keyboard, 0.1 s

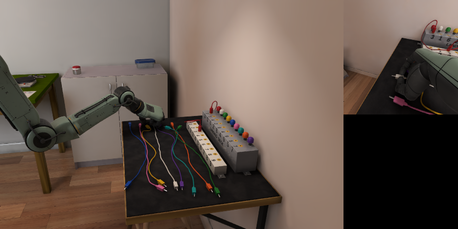R -92 526 1168, -7 87 49, 99 -1 15, 0, tips 21 42 129, 24 67 132, 8 54 76, -13 52 67. Base. Camera 529, 0 38 93, 100 0 0

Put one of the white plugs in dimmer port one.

> d4 r9 s1 k2 q1 l1 thumb 0 -1 1 index 0 1 2
